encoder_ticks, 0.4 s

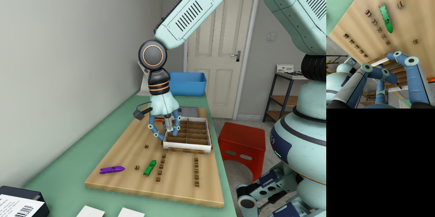R joints -19 35 91 0 56 82, 458 176 907, -18 -1 -98, 46 -89 -7, 35, tips 0 27 106, 22 13 147, -21 12 147. Torso joints 274. Base. Camera 378 592 1181, 21 -90 -39, -97 -22 -2
1831,2450,3084,2048,2684,2976,35,0,27,106,22,13,147,-21,12,147,274,0,0,2048

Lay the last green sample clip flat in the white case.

1758,2521,2992,2005,2613,3421,36,0,27,105,22,12,147,-21,12,147,274,0,0,2048
